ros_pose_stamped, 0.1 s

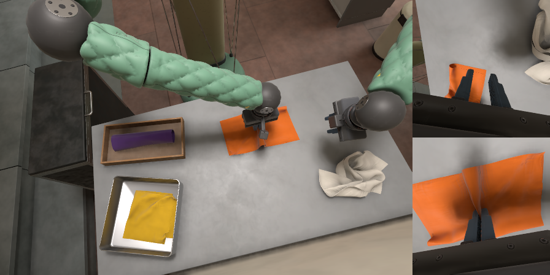R 727 68 43, 0 0 -100, 1 -100 0, 3. L 820 263 153, -28 0 -96, 96 -10 -28, 30. Base. Camera 1028 -109 830, -36 -2 -93, 21 97 -10
right_pose: {position: {x: 0.7270, y: 0.0681, z: 0.0430}, orientation: {x: 1.000, y: 0.005, z: -0.001, w: 0.001}}
right_gripper: {position: 0.0035}
left_pose: {position: {x: 0.8197, y: 0.2635, z: 0.1529}, orientation: {x: -0.733, y: -0.665, z: 0.103, w: 0.096}}
left_gripper: {position: 0.0296}
base: {forward: 0.0000, left: 0.0000, turn_left: 0.000}

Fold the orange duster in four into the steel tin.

right_pose: {position: {x: 0.7271, y: 0.0680, z: 0.0796}, orientation: {x: 1.000, y: 0.006, z: -0.001, w: 0.001}}
right_gripper: {position: 0.0057}
left_pose: {position: {x: 0.8193, y: 0.2634, z: 0.1530}, orientation: {x: -0.733, y: -0.666, z: 0.102, w: 0.096}}
